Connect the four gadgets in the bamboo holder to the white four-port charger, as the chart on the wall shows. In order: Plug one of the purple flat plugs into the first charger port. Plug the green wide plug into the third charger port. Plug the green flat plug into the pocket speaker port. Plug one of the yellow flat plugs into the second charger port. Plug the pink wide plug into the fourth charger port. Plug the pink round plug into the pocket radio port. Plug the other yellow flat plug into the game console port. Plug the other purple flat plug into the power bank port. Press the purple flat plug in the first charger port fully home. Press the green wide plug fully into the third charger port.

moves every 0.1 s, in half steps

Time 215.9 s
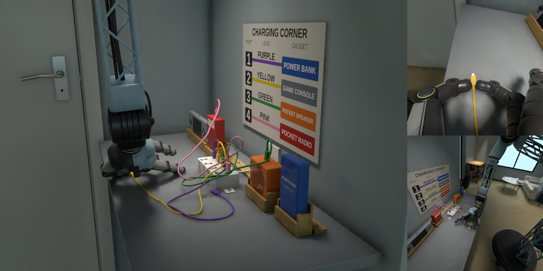C515 R455591507487567573596489527006t500481657i530615665m500511660r470627655e452433429

Ri500492506
Ri500492505m500495498
R500506498t500507497i500496502m500489494
R500498498t500513493m500480487
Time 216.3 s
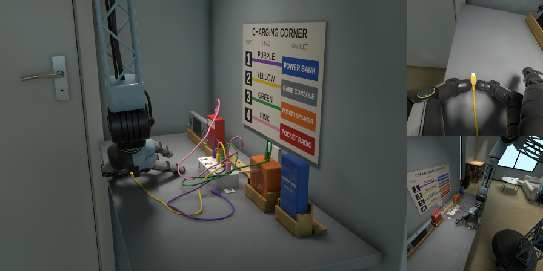C515 R455591507487567573596489527006t500481658i530607670m500510660r470626655e452433429

R500490498t500518489i500496502m500473480
R500484498i500492504r500493506
R500480500t500519488m500472480r500493506
R500476500i500492504r500492506
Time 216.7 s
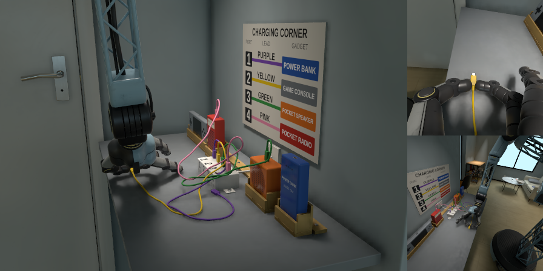C515 R455588507485567573596491527005t500482658i530600673m500510660r470619662e452431428

R500478500t500517490i500493504m500476484r500492506
Rt500513492i500492504m500480488r500492506
Rt500510494i500492503m500486492r500492505
R500500500i500496501r500492505
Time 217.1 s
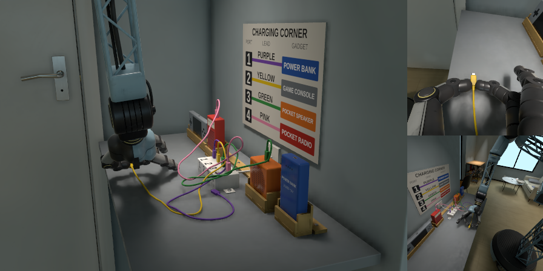C515 R455585507485566573596492527005t500482658i530591678m500510661r470609669e451428428

Ri500500499r500492505
Ri500503499r500492505
Ri500503499r500492505
R500492500497496495500
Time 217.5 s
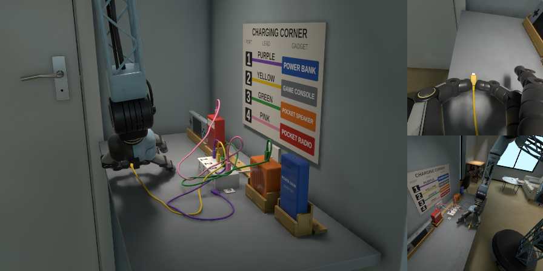C515 R455585507485566573596492527005t500482658i530594676m500510661r470600674e451428428

R498476500490486484500
R498458502487478474500i500501500m500484491r500499500
R499450504484476471500
R500448502483476469500t500512493m500481489
